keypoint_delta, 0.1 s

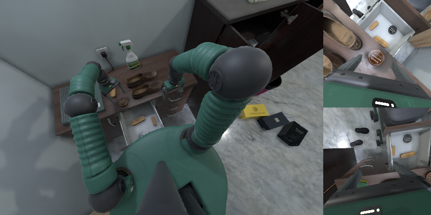R 71 625 358, 0 100 0, -88 0 -47, 110. L -319 709 384, 20 97 -16, -61 -1 -79, 104. Camera 1028, 0 92 39, 100 0 0

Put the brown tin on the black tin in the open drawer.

R500500500 L501510501503500500500499502
